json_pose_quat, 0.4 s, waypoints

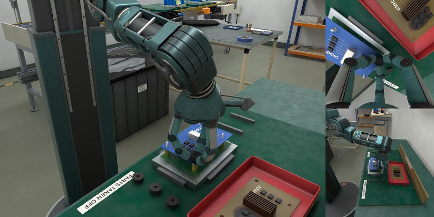R 497 69 83, 0 -1 -100, 42 -91 1, 20, tips 0 -19 152, 15 9 152, -15 9 151. Base. Camera 849 -243 428, -75 49 -46, 55 84 0
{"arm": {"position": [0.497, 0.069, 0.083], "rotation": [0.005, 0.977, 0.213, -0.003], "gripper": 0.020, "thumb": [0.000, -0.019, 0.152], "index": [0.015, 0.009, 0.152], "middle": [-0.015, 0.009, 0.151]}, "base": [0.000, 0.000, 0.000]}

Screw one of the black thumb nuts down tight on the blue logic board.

{"arm": {"position": [0.497, 0.070, 0.084], "rotation": [0.000, 0.972, -0.236, 0.002], "gripper": 0.005, "thumb": [0.000, -0.012, 0.148], "index": [0.004, 0.002, 0.146], "middle": [-0.005, 0.002, 0.145]}}
